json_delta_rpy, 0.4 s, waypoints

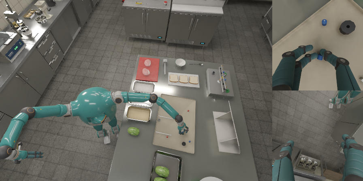R 385 -456 444, 0 0 -100, 0 100 0, 126, tips 0 -75 146, 12 74 147, -12 74 147. L 458 780 28, 38 27 -88, 35 -93 -13, 11, tips 0 15 147, 12 -20 146, -12 -6 145. Base. Camera 750 228 1540, -52 13 -85, 29 96 -3

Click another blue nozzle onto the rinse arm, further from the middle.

{"right": {"position": {"x": 0.0, "y": -0.2, "z": 0.0}}, "left": {"position": {"x": -18.3, "y": -25.8, "z": 0.0}, "rotation": {"roll": -6.8, "pitch": 5.5, "yaw": -0.8}, "grip": 0.08, "thumb": {"thumb_x": 0.0, "thumb_y": 0.3, "thumb_z": -0.2}, "index": {"index_x": 0.0, "index_y": 0.7, "index_z": 0.0}, "middle": {"middle_x": 0.0, "middle_y": -0.2, "middle_z": 0.1}}}
